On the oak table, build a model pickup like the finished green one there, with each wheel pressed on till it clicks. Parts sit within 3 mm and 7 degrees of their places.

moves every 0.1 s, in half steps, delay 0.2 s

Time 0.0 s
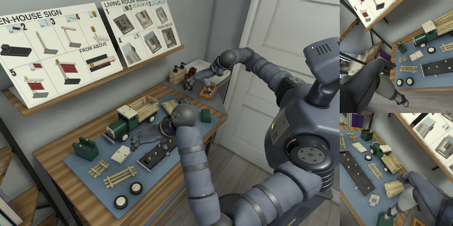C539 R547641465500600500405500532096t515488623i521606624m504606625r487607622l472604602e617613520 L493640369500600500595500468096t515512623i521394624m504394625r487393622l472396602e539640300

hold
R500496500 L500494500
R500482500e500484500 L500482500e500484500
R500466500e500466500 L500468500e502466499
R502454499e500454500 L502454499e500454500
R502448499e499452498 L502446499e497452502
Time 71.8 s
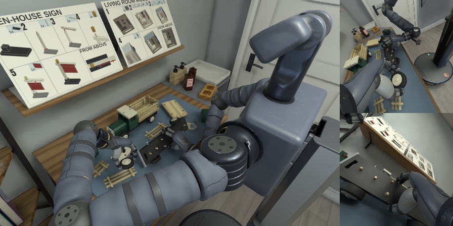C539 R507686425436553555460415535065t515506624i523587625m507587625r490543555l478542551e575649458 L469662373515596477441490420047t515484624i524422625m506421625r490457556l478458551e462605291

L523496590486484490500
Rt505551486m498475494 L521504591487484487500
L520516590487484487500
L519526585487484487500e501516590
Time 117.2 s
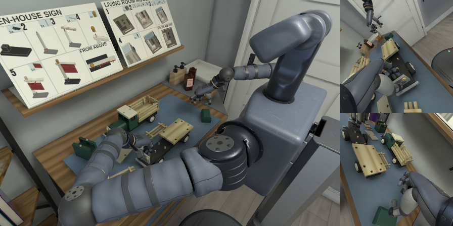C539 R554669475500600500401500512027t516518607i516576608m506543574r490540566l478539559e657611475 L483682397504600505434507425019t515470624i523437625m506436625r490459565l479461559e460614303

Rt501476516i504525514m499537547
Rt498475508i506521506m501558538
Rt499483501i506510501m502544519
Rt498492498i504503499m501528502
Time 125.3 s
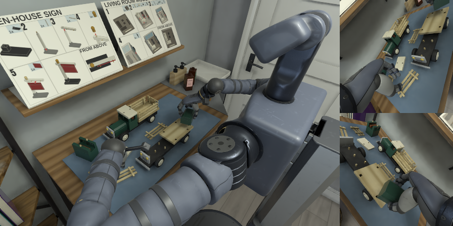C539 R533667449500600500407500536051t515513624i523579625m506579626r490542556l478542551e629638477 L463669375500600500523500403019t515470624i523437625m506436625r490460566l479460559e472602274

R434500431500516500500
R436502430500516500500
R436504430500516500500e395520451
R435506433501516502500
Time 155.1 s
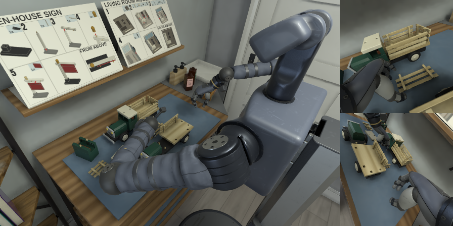C539 R554669476500600500401500512027t515526625i524567626m507568626r490541566l479540559e656605477 L483694444524593528576500435049t515497625i515409626m506457574r490460566l479461559e468638337

L507522507t500497500i500503500
L505516504
L501508502t500490500i500510500m500500498r500500498l500500499
Lt500499500i500501500m499500500r499500500l500501500
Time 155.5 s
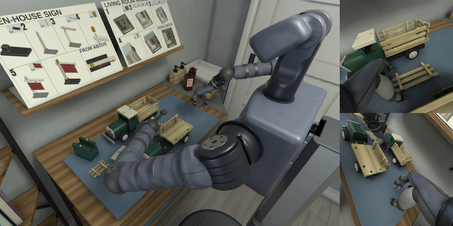C539 R554669476500600500401500512027t515526625i524567626m507568626r490541566l479540559e656605477 L484699446524593528576500435048t515496625i515410626m506457574r490460566l479461559e470641339

L500502500t500490500i500509500m500500498r500500499l500500499
Lt499498500i499503500m500500501r500500501l500500501
Lt499497500
Lt499497500i500505500
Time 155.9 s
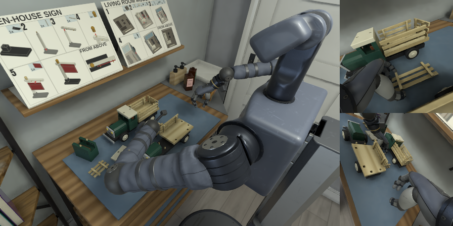C539 R554669475500600500401500512027t515526625i524567626m507568626r490541566l479540559e656605477 L484699446524593528576500435039t516491625i515417626m506457573r490460565l478461559e470641339

L498502501
hold
hold
Lt500488499i501512498m500500498r500500498l501500498
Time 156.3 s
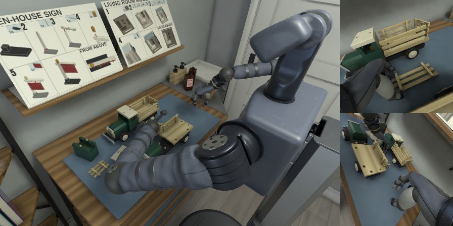C539 R554669475500600500401500512027t515526625i524567626m507568626r490541566l479540559e656605477 L484699446524593528576500435037t516491625i515421626m506457574r490460566l478461560e470641339

Lt501479497i502520496m500500497r500500497
Lt501477497i502521496m500500497l501499497
Lt501475496i502522495m500500497r500500497
Lm500500497r500500497l501500498
Lt500476496m500500497l500500498
Lm500500497r500500497l500500498
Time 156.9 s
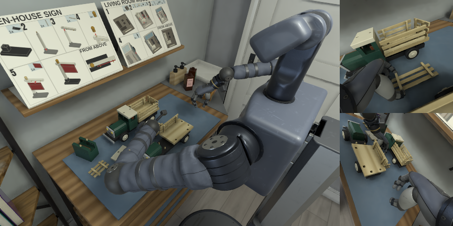C539 R554669475500600500401500512027t515526625i524567626m507568626r490541566l479540559e656605477 L484699446524593528576500435034t516489624i515423625m506456571r490460563l479460557e470641339

hold
L500498500m500500497r500499497l500499498
L500492500
L500480500t501477497m500500497r500499498l500499498e493488500
L500468500e488482500
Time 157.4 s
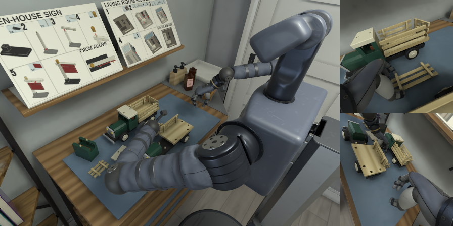C539 R554669475500600500401500512027t515526625i524567626m507568626r490541566l479540559e656605477 L484699446524593528576500435034t516489624i515423625m506456567r490460559l479460554e470641339

L499458498499498498500m500499498r499499498l500499498e486478500
R499498498 L497452495496496493500
R490494492501500502500 L493454490492494488500
R477490484500500504500 L493464485489492483500
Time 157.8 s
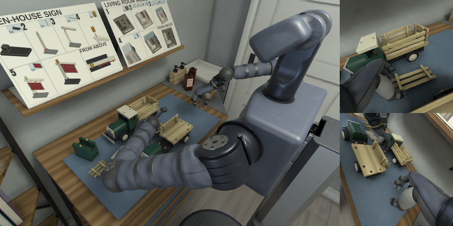C539 R554669475500600500401500512027t515526625i524567626m507568626r490541566l479540559e656606477 L484693446524593528576500435034t515489624i514423625m506456564r490459557l478459552e468638339

R458482468500502507500 L493470481484488479500
R442474454500506512500 L489474479483486478500
R429468446500506514500e443530522 L489476479484486475500
R422468441501506516500 L488476477485488474500
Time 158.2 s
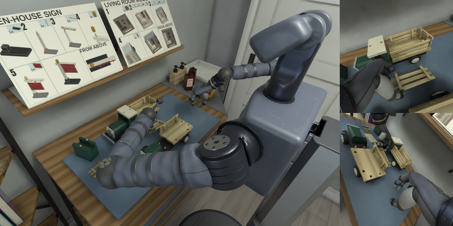C539 R549666472497600500401497513027t515526625i524567626m507568626r490541566l479540559e653608478 L483685443533592523579486441035t515489624i514423625m506455563r490458556l478458551e465633339

R420470440502506518500 L489476476485488474500
R419476438501506516500 L488480474485486474500
R419478438501506516500 L488480474485486474500
R419480438502506518500 L488480474487488473500
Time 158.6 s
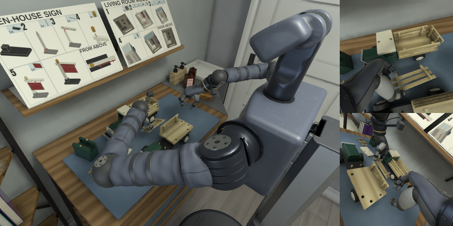C539 R532660459485599501403485517027t515526625i524567626m507568626r490541566l479540559e639616483 L481679438548586517580464452035t515489624i514423625m506455563r490458556l478458551e463629337

R419484438502506518500e397552492 L488480474487488473500e492486488
R418488436501506516500e392550484 L487482473487486473500e493486485
R417490437503508515500e393550474 L489484472489486472500
R419494438504508517500e398546464 L489484472492488472500
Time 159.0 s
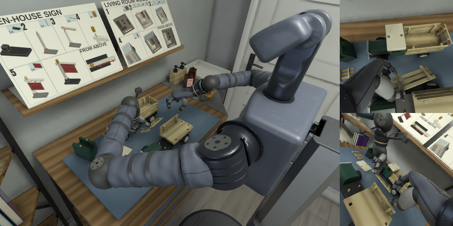C539 R511655444472596503407472522027t515526625i524567626m507568626r490541566l479540559e611631482 L479674431565575514574442466035t515489624i514423625m506455563r490458556l478458551e461626334

R423498440504506517500e410542460 L488486470492488472500
R432500446503504515500e423536459 L489488469490486470500
R451500460502504511500e442524466 L489488469490486470500
R469500477502502506500 L487490468492488472500
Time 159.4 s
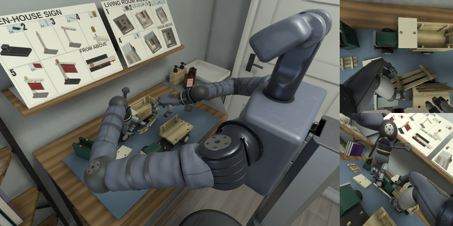C539 R496654433462592506411462526027t515526625i524567626m507568626r490541566l479540559e595638476 L477671426577562516564427476035t515489624i514423625m506455563r490458556l478458551e461626331

R486502490 L489492472495488474500
L493494474496488476500
L494496480496492483500
L496498486498496489500
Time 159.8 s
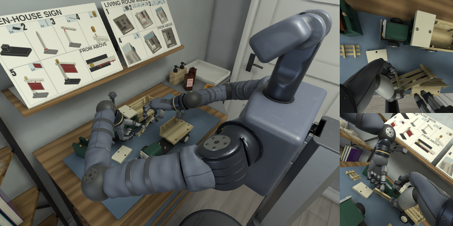C539 R487654427458590508414457527027t515526625i524567626m507568626r490541566l479540559e586642471 L475668419586546522549414487035t515489624i514423625m506455563r490458556l478458551e461627325

L498498494498498494500
hold
hold
L501500502
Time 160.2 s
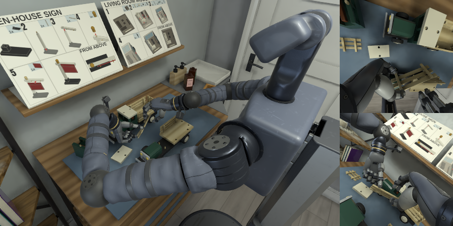C539 R488654427457590508414457527027t515526625i524567626m507568626r490541566l479540559e587642471 L474667416589538525541409490035t515489624i514423625m506455563r490458556l478458551e461627323

hold
hold
R496502500502498499500
R491506501502496499500
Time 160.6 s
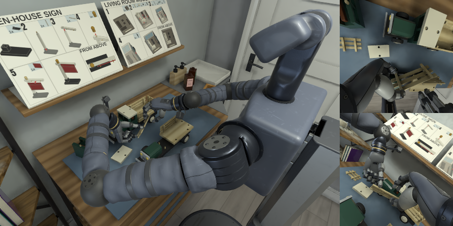C539 R488654427457590508414457527027t515526625i524567626m507568626r490541566l479540559e587642471 L474667416589538525541409490035t515489624i514423625m506455563r490458556l478458551e461627323

R488514503503494498500
R486524504503494498500
R485526503502496499500
R487526501t500504500i500497500m500496500
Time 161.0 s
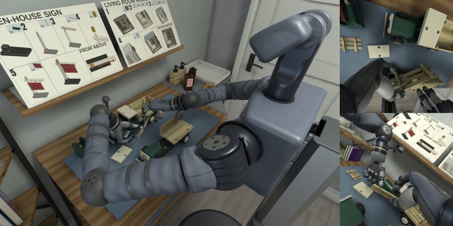C539 R486656427458591508412458523027t515526625i524567626m507568626r490541566l479540559e586642471 L474667416589538525541409490035t515489624i514423625m506455563r490458556l478458551e461627323

R491518501t500507499i499495499m499496499
R496510500t500503500i500497500
Rm500499500
R500502500i500501500
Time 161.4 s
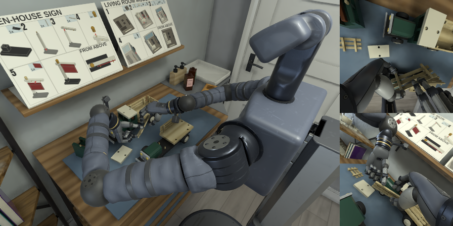C539 R483661428459591508412458522022t515529624i524565626m507566626r490541566l479540559e586643470 L474667416589538525541409490035t515489624i514423625m506455563r490458556l478458551e461627323

Rt500503500i500495499m500497500
Rt500505500i500494500m500495500
Rt500505500i500495500m500495500
Rt500505500i500495500m500495500
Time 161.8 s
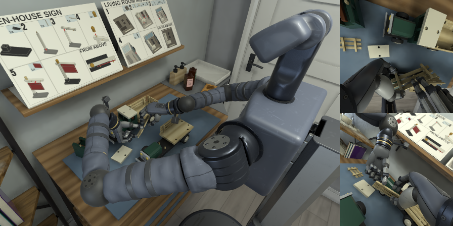C539 R483661428459591508412458522019t515530625i524563625m506564625r490541566l479540559e586643470 L474667416589538525541409490035t515489624i514423625m506455563r490458556l478458551e461627323

Rt500505500i500494500m500495500
Rt500505500m500495500
Rt500505500i500494500m500495500
Rt500500499i500499500m500495500
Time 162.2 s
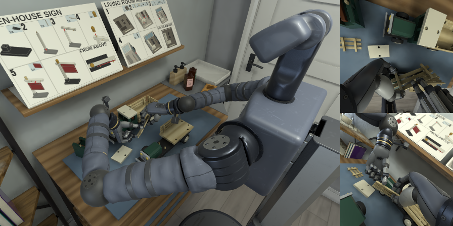C539 R483661428459591508412458522006t515536625i524556626m506558625r490541566l479540559e586643470 L474667416589538525541409490035t515489624i514423625m506455563r490458556l478458551e461627323

Rt500507497i499495498m500498498
Rt502517493i497491496m499494496r500500498l500500498
Rt503526489i497488494m499491494r500500497
Rt503526489i497487494l501500497
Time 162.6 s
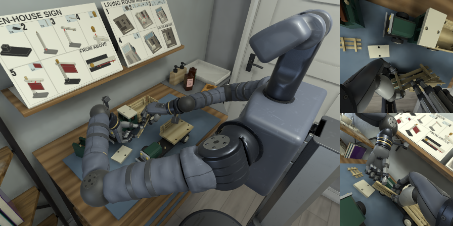C539 R483661428459591508412458522002t515536625i524554626m506553626r490541566l479540559e586643470 L474667416589538525541409490035t515489624i514423625m506455563r490458556l478458551e461627323

Rr500500497
Rm499490495r500500497l501501498
Rl500500498
Rr500500497l500500498
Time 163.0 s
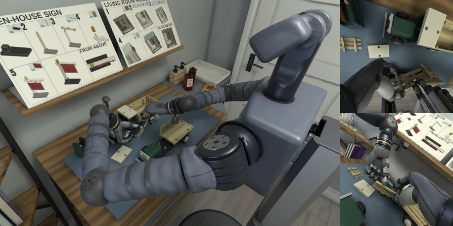C539 R483661428458591508412458522000t515539624i525553625m506554625r490541563l479540557e586643470 L474667416589538525541409490035t515489624i514423625m506455563r490458556l478458551e461627323

hold
Rr500501497l500501498 Lt500482498i502517497r500499500
Lt500494500i501506500
Lt500501500i500499500r500501500
Ri495487494r500501498l500501498 Lt500502500i500498500r500501500
Lt500503500i500497500
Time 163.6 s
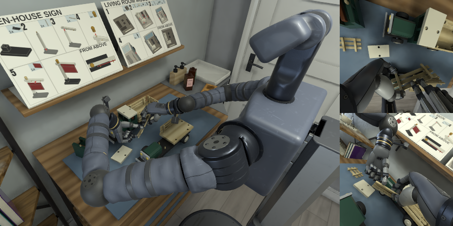C539 R483661428458591508412458522000t515539624i525553625m506554625r490541558l478541553e586643470 L474667416589538525541409490036t515490624i515422626m506455563r490457556l478458551e461627323

Lt500504500i500496500
Rr499501499 Lt500507500i500490500m500501505r500501502l500502504
Lt500504500m500500506r500501506l500501503
Lt500501500m500500506r500501505l501502506
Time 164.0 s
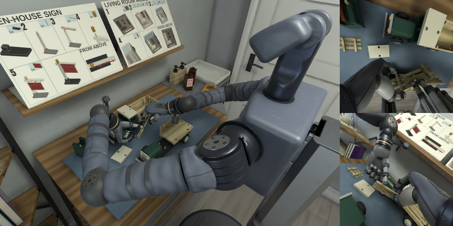C539 R483661428459591508412458522000t514539624i522554625m505554625r490542556l478542551e586643470 L474667416589538525541409490042t515494624i514418626m506455563r490459556l478458551e461627323

Lm500500506l500500503
Li501500500m500501505r500500502l500500503
Lr500500502l500500502
Lm500500502r500500502
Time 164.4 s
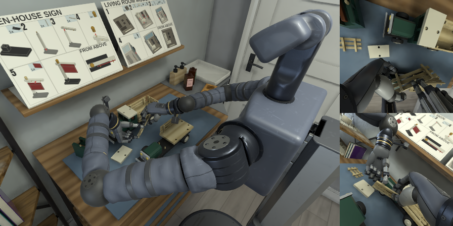C539 R483661428459591508412458522000t514539624i522554625m505554625r489543556l478542551e586643470 L474667416589538525541409490047t515496624i514411625m506456571r490460561l478460556e461627323

Lr500500502
Lr500500502l501500501
Lr500500502
L496498498r500500502
L488496496l500501501
L476488492
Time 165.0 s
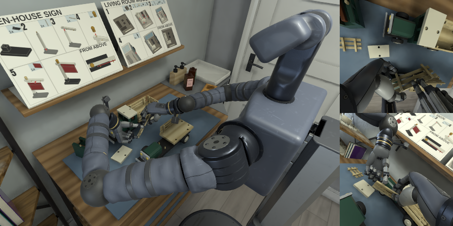C539 R483661428459591508412458522000t514539624i522554625m505554625r489543556l478542551e586643470 L474667416589538525541409490047t515496624i515411625m506456574r490460565l479460559e461627323

R502498499 L465484487499502503500
R510492501501502497500 L459480474498504508500
R520484501498506494500 L461476461497506514500
R540476503497512488500 L468474447496512519500
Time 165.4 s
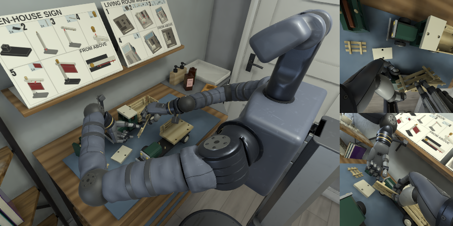C539 R483661428459591508412458522000t514539624i522554625m505554625r489543556l478542551e586643470 L468665414589539524542410490047t515496624i515411625m506456574r490460566l478461560e461626322

R559472503496518483500e499486510 L477474434494516528500
R576474503495524482500e502488511 L479476428495516532500
R585482507493526481500e507494507 L481480427495516532500
R590494506491526479500e515502505 L481482427496518531500
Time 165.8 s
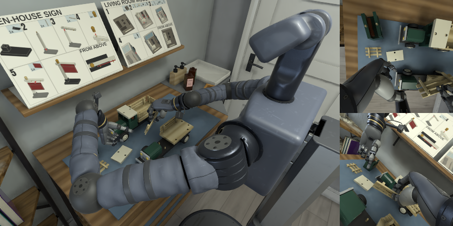C539 R493656428468594510411467532000t514539624i522554625m505554625r489543556l478542551e586641471 L461660401582555515556418489047t515496624i515411625m506456574r490460566l478461560e459620315

R591502508491526479500e518506502 L483484425496518531500
R588514507490526480500e524512501 L483486425497518533500
R584526508490524480500 L483488425499518532500
R569536508491522482500t503524490r500501500 L483490425502516532500
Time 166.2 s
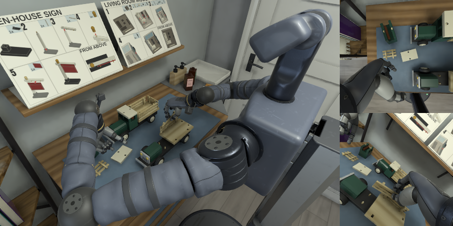C539 R513655430483598508416482551000t514539624i522554625m505554625r489543556l478542551e590641472 L457657385568573503573434483047t515496624i515411625m506456574r490460566l478461560e460614302

R553542504490518485500 L483492425502516532500
R532542501493512490500 L482494424502518532500
R516538502 L482496424503518531500
R506530501499502498500 L482500421503516531500
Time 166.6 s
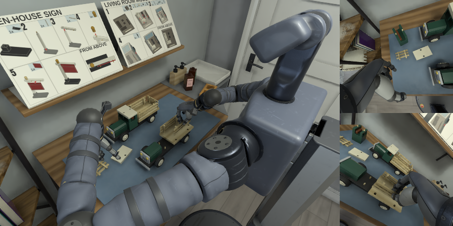C539 R527663431495600502423495563000t514539624i522554625m505554625r490543556l478542551e597646471 L452655368548588496584453472047t515496624i515411625m506456574r490460566l478461560e465608285

R503518501 L482502421506516532500
R500508500 L483504423508516531500
L483504423508516531500
L484506427508516531500
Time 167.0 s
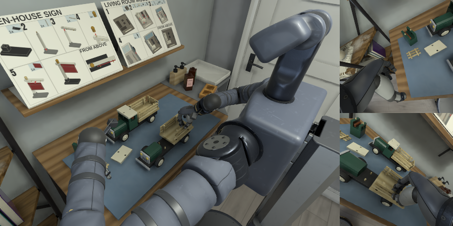C539 R528669431497600501424497565000t514539624i522554625m505554625r490543556l478542551e601648471 L447656351525597495588476460047t515496624i515411625m506456574r490460566l478461560e477598267

L487508435507514526500e572452453
L491506453506510517500
L493504471505506511500
L496502486502504506500
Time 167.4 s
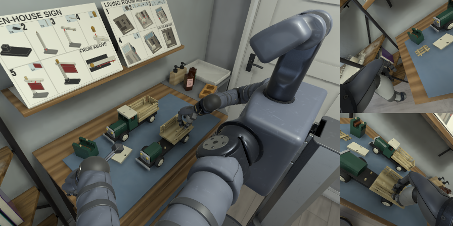C539 R528669431497600502424497565000t514539624i522554625m505554625r490543556l478542551e601648470 L443657336504600499586496449047t515496624i515411625m506456574r490460566l478461560e494586254

hold
hold
hold
R500502500
R500506500501502497500
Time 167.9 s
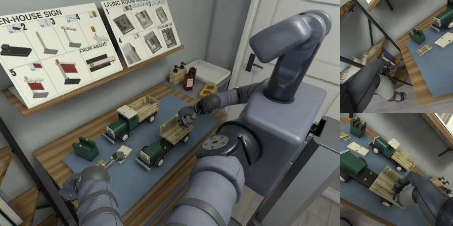C539 R528669431497600502424497565000t514539624i522554625m505554625r490543556l478542551e601648471 L443658333500600500585500447047t515496624i515411625m506456574r490460566l478461560e498583252

R500508500
R498510501502502499500
R500510500
R500508500
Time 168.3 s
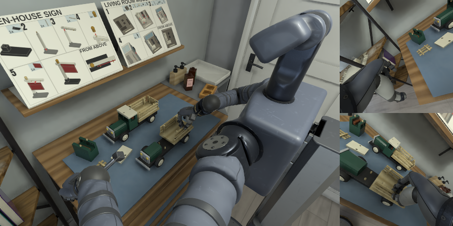C539 R528670431498600502424497566000t514539624i522554625m505554625r490543556l478542551e601648470 L443658333500600500585500447047t515496624i515411625m506456574r490460566l478461560e498583252

R500508500t502523490
R500510500
R500510500
R500508500e502496503
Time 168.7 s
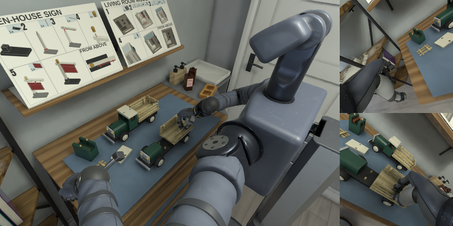C539 R528672431498600502425497566000t514539624i522553625m505554625r490543556l478542551e601649470 L443658333500600500585500447047t515496624i515411625m506456574r490460566l478461560e498583252

R500506500
hold
hold
R500502500t502518493i499490496m500492496
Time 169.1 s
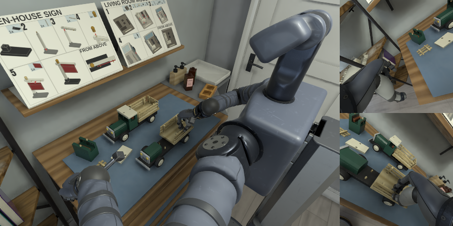C539 R528674431498600503425497566000t514539624i522553625m505554625r490543556l478542551e602649470 L443658333500600500585500447047t515496624i515411625m506456574r490460566l478461560e498583252

Rt500506498i500497499m500497499
Rt500499500i500501500m500501500
Rt500498500i499502500m500502500
Rt500497500i500503500m500503500
Rt500496500i500504500m500504500
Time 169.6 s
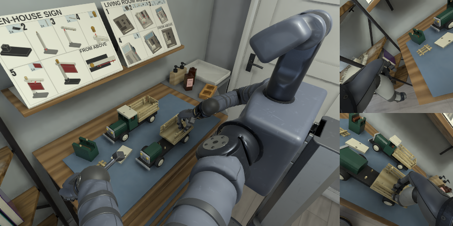C539 R528674431498600503425497566002t514538624i523555626m506555625r490543556l478542551e602649470 L443658333500600500585500447047t515496624i515411625m506456574r490460566l478461560e498583252

Rt501494500i500507500m500506500r500498503l501498502 L500500500
Rt501496500i501505500r500499503l501497503
Rr500498506l501498506
Ri501501500r500499503l500499503
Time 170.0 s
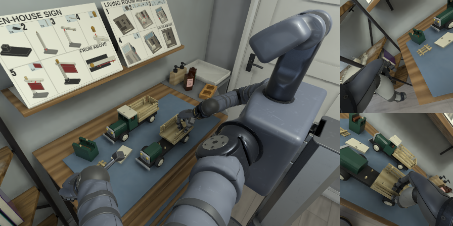C539 R528674431498600502425497566010t514534624i523559626m506559625r490543557l478541551e602649470 L443658333500600500585500447047t515496624i515411625m506456574r490460566l478461560e498583252

Rr500500502l500500502
Rm501500500r500500502l500500502
hold
Rr500500502
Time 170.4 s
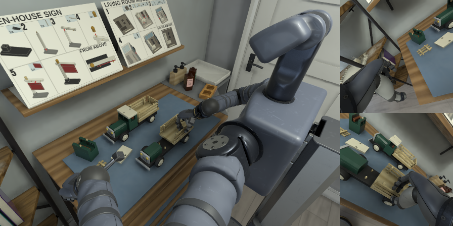C539 R528674431498600502425497566015t514532624i524562625m506562625r490541561l478539556e602649470 L443658333500600500585500447047t515496624i515411625m506456574r490460566l478461560e498583252

Rr500500502l501500502
Rr500500502
hold
Rr500499501
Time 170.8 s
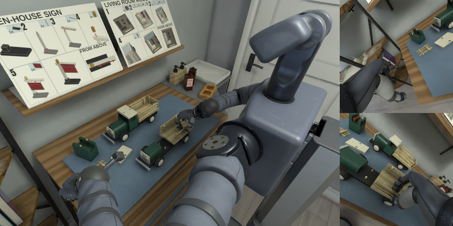C539 R528674431498600502425497566016t514532624i524562626m507562625r490541564l479539559e602649470 L443658333500600500585500447047t515496624i515411625m506456574r490460566l478461560e498583252

Rr500499501
Lt500501500i501497500m500500504
Lt500507501i503492501m499495523
Lt500512499i506489500m498478542
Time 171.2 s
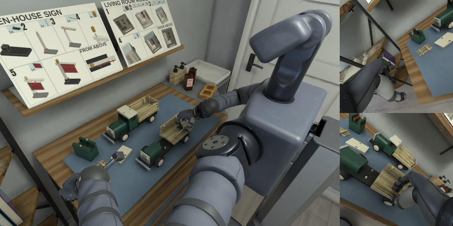C539 R528674431498600503425497566016t514532624i524562625m507562625r490540566l479539559e602649470 L443658333500600500585500447047t515496624i515411625m506456574r490460566l478461560e498583252

Lt500514498i506490499m499446545
Lt500510498i506491498m500447529
Lm502459510
Lm502481500
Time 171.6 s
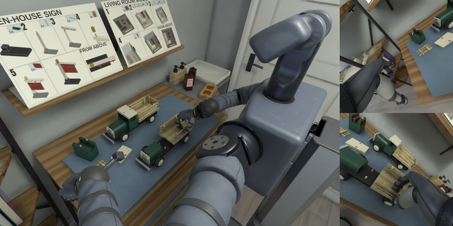C539 R528674431498600503425497566016t514532624i524562625m507562625r490540566l479539559e602649470 L443658333500600500585500447082t515508624i521399625m504424622r490460566l478461560e498583252

Li500499500
L499500503
R501494502 L496500512
R501488502 L490500525500498500500
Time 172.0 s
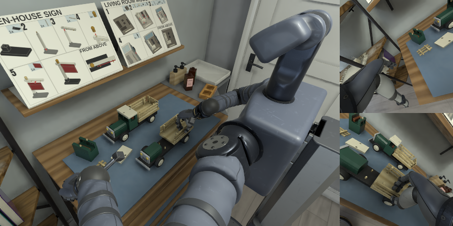C539 R528674431498600502425497566016t514532624i524562625m507562625r490540566l479539559e602649470 L443658333500600500585500447096t515512623i524394624m506394625r490460566l478461560e498583252

R501474502501500497500 L481500548
R502464503500496496500 L472500568500496500500
R506462513498490494500 L467504581
R512464526498486489500 L465506587500496500500
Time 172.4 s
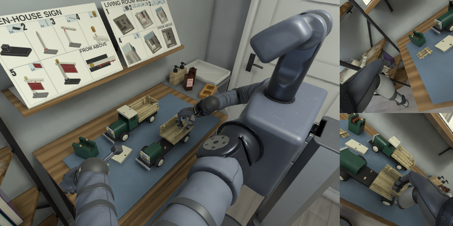C539 R529670431499600503425498566016t514532624i524562625m507562625r490540566l479539559e601648470 L440658341500600500585500448096t515512623i524394624m506394625r490460566l478461560e492587255

R521474539496480486500 L467506588501494502500
R527484549495474484500 L467508588501494502500
R532492558493470485500 L467512588498496501500
R537494564490468488500 L465516587498496501500e449544583
